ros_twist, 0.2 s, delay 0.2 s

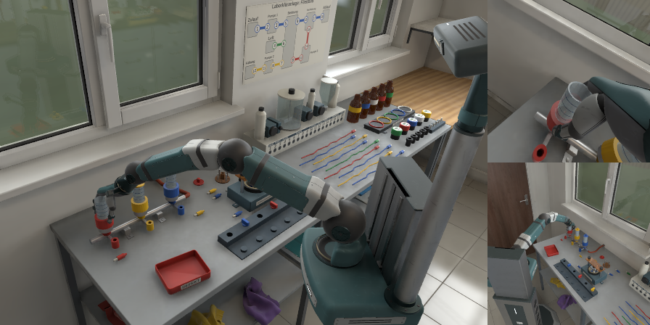R 782 -293 118, 21 21 -96, 70 -71 0, 55, tips 15 12 124, 22 82 126, 4 82 125. Base. Camera 419 813 1025, -8 -85 -53, -100 6 5

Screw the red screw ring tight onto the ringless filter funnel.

twist: {linear: {x: 0.000, y: 0.000, z: 0.000}, angular: {x: -0.04, y: 0.05, z: 0.08}}
gripper: {position: 0.063}
thumb: {thumb_x: -0.003, thumb_y: 0.007, thumb_z: 0.000}
index: {index_x: -0.003, index_y: -0.015, index_z: 0.000}
middle: {middle_x: 0.000, middle_y: -0.012, middle_z: 0.000}
cmd_vel: {linear: {x: 0.000, y: 0.000}, angular: {z: 0.00}}
